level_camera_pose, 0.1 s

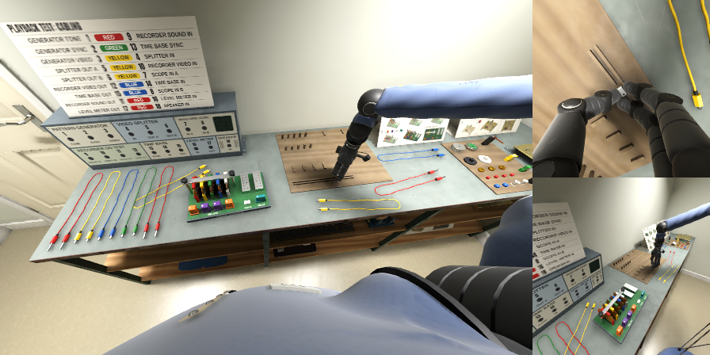R 346 669 546, 0 100 0, -52 0 -85, 0, tips 0 -13 175, 15 12 178, -15 4 176. Base. Head -7 52. Camera 712, 0 79 62, 100 0 0
R586667387500600500448500415000t500500500i500500500m500500500 B500500500 E500500

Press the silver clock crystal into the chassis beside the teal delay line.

Rt500533480i500469484m500479487
